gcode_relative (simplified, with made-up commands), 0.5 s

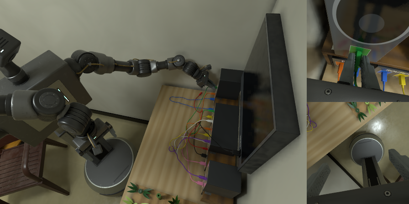R 453 39 469, 0 0 -100, 1 -100 0, 110. L 534 783 164, 69 32 -65, 42 -91 0, 13. Base. Camera 835 32 1084, -47 37 -80, 74 66 -13

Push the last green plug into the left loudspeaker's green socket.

T2 G91 G1 X5.1 Y1.7 Z0.1 A0.0 B0.0 C0.0 S0.3
